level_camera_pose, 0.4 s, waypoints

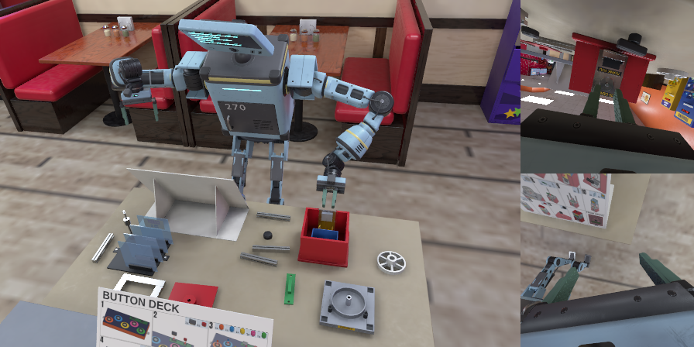R -521 728 1423, 3 98 -17, -98 0 -19, 110. L 218 980 1144, -22 26 -94, 98 2 -22, 24. Base. Camera 1074, -3 58 81, 100 5 0
R370682606503598483402500481110 L554745536478526406598502478024 B500500500

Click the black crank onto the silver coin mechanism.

L555739536479533408597520485036
